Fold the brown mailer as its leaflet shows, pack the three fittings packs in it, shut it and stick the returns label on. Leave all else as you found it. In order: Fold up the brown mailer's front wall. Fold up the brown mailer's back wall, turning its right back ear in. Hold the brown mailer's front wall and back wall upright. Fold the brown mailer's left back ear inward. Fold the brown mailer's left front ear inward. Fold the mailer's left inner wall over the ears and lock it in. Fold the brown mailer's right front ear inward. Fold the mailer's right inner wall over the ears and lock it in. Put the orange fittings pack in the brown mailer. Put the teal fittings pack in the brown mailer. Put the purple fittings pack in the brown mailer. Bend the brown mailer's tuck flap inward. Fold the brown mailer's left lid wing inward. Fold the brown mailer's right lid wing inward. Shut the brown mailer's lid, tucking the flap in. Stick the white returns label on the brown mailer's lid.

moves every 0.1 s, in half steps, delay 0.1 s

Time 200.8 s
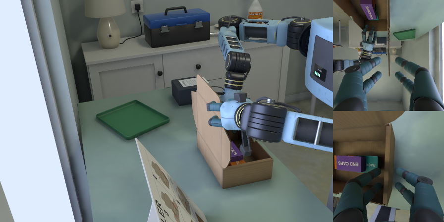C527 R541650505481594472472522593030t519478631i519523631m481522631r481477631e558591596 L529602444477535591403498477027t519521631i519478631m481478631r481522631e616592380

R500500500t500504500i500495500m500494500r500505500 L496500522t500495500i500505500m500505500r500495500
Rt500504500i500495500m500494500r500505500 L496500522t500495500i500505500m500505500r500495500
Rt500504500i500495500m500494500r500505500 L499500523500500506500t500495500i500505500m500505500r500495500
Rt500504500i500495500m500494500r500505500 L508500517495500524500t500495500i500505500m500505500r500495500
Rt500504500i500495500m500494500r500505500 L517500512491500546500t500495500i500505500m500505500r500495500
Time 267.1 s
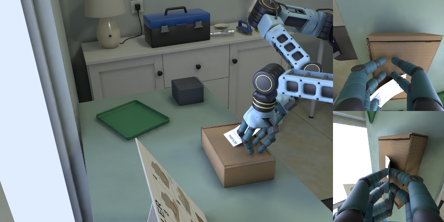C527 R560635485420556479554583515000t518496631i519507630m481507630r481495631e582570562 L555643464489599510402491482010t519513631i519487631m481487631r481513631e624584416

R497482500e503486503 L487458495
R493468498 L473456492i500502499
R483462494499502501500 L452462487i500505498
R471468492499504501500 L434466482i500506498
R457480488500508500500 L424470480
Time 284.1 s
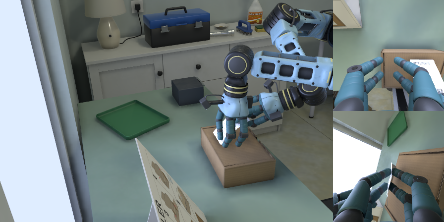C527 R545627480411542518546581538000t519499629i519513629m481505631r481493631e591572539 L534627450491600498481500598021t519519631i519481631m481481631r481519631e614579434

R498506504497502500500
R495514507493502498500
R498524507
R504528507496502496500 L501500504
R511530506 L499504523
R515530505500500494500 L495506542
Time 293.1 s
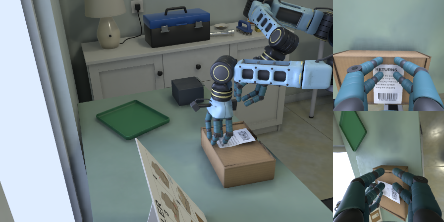C527 R553625512450587497586550507016t519484631i519516631m481516631r481484631e582568585 L530643478492600498480500598021t519519631i519481631m481481630r481518630e608587457

R426476606479470448500 Lr500503502
R437480588482476457500
R460488556488484473500
R479494527
Lr500504502
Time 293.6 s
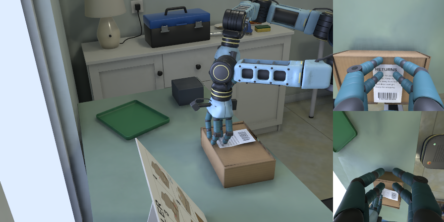C527 R541622530482596479596522518016t519484631i519516631m481516631r481484631e588575607 L530643478492600498480500598021t519519631i519481631m481480631r481518631e608587457

hold
R500498497500500500500 Lm500494503
Lr500504502
Lr500505502
L501514499
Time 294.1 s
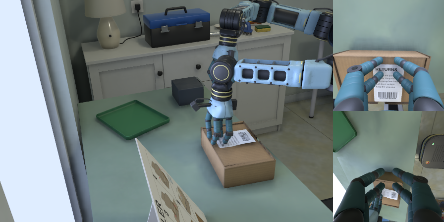C527 R540622531483596479596521519016t519484631i519516631m481516631r481484631e588576608 L530643478492600498480500598021t519519631i519481631m481481631r481518631e608587457

L503508500
L503502500
R501500499 L503496500
L501488499
L501478499m500494501
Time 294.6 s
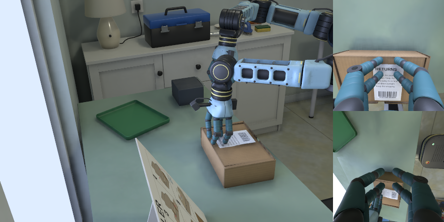C527 R540622531483596479596521519016t519484631i519516631m481516631r481484631e588576608 L530642478492600498480500598021t519519631i519481631m481478633r481522632e608587456

L503466500m500498500r500499499
L504460499m500504498r500497499
L504464499m500505498
L506476497r500498499
Lm500503499
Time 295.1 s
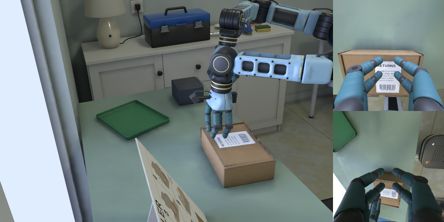C527 R540622531483596479596521519016t519484631i519516631m481516631r481484631e588576608 L529636478491600498480500598021t519519631i519481631m481479632r481520632e608584457

hold
hold
L504500499
hold
hold
L528500504
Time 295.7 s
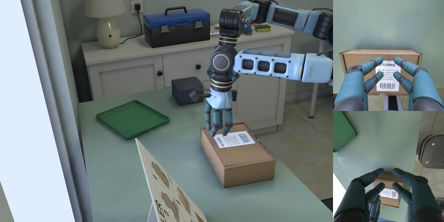C527 R540622531483596479596521519016t519484631i519516631m481516631r481484631e588576608 L529635478491600498480500598021t519519631i519481631m481481631r481519631e608583456

L553500508501502499500
L575500510e519482403
L584502512e520482413
L582504512502500496500e521488431
L572508510e515500448
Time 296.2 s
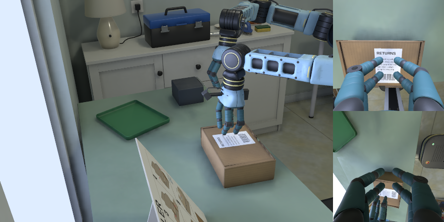C527 R540622531483596479596521519016t519484631i519516631m481516631r481484631e588576608 L540635480491600498481500598021t519519631i519481631m481481631r481519631e610581443

L551520508e508506471
L530532505e505514485
Re499496496 L514538501
L506536500
L504532499
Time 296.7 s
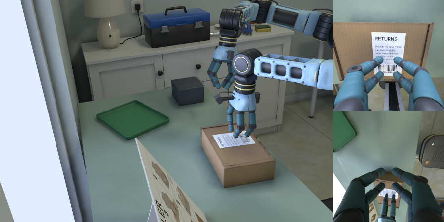C527 R540622531483596479596521519016t519484631i519516631m481516631r481484631e588576608 L548641481493600499481500598021t519519631i519481631m481481631r481519631e613582436

L504528499
L503518500
hold
hold
hold
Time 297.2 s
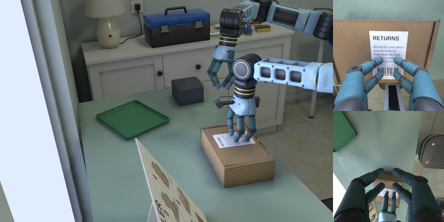C527 R540622531483596479596521519016t519484631i519516631m481516631r481484631e588575608 L548643481493600499481500598021t519519631i519481631m481481631r481519631e613583436

L503512500502500496500m500500501
L503512500503500492500r500500501
L501512499502500487500
L501512499502500487500
hold
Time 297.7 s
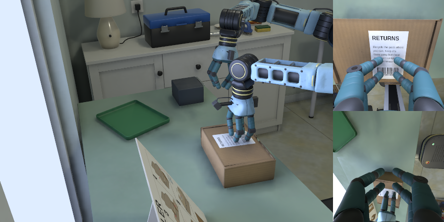C527 R540622531483596479596521519016t519484631i519516631m481516631r481484631e588575608 L547643481499600500481500598021t519518631i519481631m481481631r481519631e612584439

hold
Lt500501501
hold
Lt500502501i500501501m500501500
L503510497
L503506497
L504498499
L504492499t499502501i500500501
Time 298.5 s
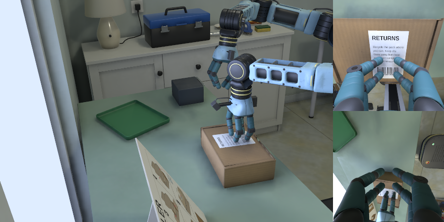C527 R540622531483596479596521519016t519484631i519516631m481516631r481484631e588575608 L547643481500600500481500598021t519519631i519481631m481481631r481519631e611584439

L503486500i500500501
L503476500500500497500
L504466499t500499500
L504460499
L504462499i500500499
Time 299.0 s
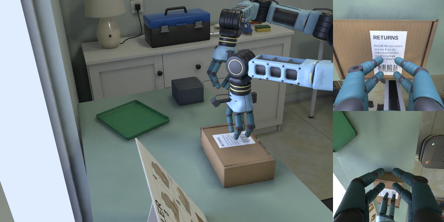C527 R540622531483596479596521519016t519484631i519516631m481516631r481484631e588575608 L548639481502600500481500598022t518520632i519481632m481481631r481519631e611582440

L501472499
hold
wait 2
L504498499
hold
hold
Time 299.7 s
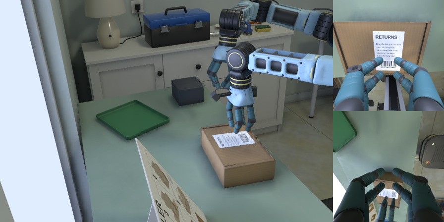C527 R540622531483596479596521519016t519484631i519516631m481516631r481484631e588575608 L548635481502600500481500598021t518519632i519481631m481481631r481519631e611581440

Rt500488500i500512500m500512500r500488500 L503476492t500511499i500489500m500489499r500511499
Rt500476500i500524500m500524500r500476500 L505454482t500523499i500477500m500477499r500523499
Rt500470500i500530500m500530500r500470500 L510438469501498501500t500527500i500473500m500472500r500527500
L513436455503498503500r500520500
L521448434504494504500
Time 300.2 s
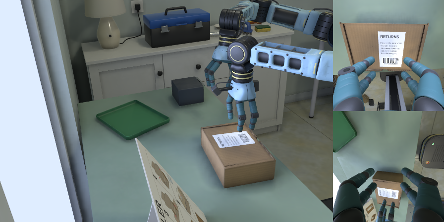C527 R540622531483596479596521519072t519455632i519543632m481543631r481457632e588575608 L548627478501600501480500598072t518546632i519457631m481456632r481543632e613577437

L528462412507490507500
L537472390508484509500
L540476373509482510500
L544478364509480513500i500499500
L544480362509480513500
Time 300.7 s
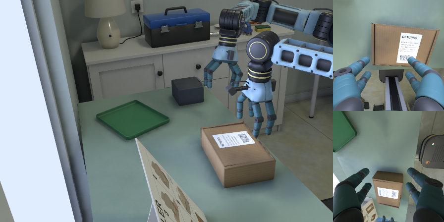C527 R540622531483596479596521519080t518452631i519548631m481548631r481452631e588575608 L554621459495600505472494596079t518548632i519453631m481452631r481548631e622575421

L544482364508480512500
L542482371509480510500
L537486387508484509500
L532488408507486507500
L521492440
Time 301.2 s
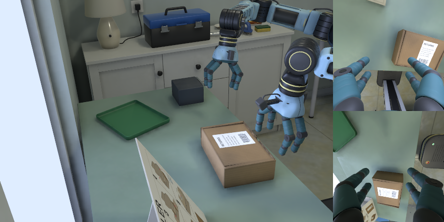C527 R540622530483596479596521519080t518452631i519548631m481548631r481452631e588575608 L562618434485598511461484591079t518548632i519452631m481452631r481548631e640578404

hold
hold
hold
hold
hold
hold
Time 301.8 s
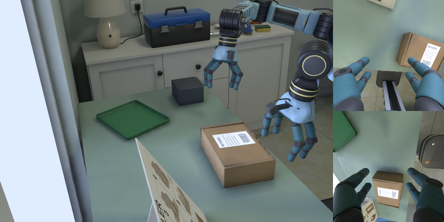C527 R540622530483596479596521519080t518452631i519548631m481548631r481452631e588575608 L563617428484598511458483589079t518548632i519452631m481452631r481548631e645579401

hold
hold
L500498503
R504498502
hold
hold
L503500500
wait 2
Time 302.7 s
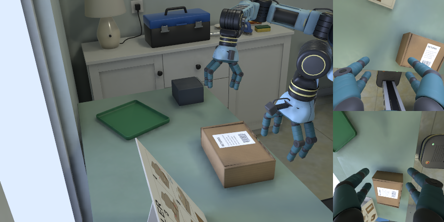C527 R540622531483596479596521519080t518452631i519548631m481548631r481452631e588575608 L563617428484598511458483589079t518548632i519452631m481452631r481548631e644579401

hold
hold
hold
hold
hold
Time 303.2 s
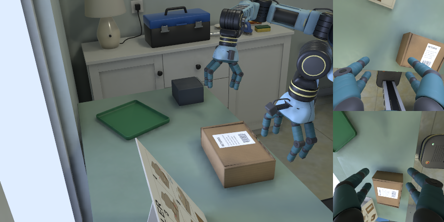C527 R540622531483596479596521519080t518452631i519548631m481548631r481452631e588575608 L563617428484598511458483589079t518548632i519452631m481452631r481548631e644579401

done
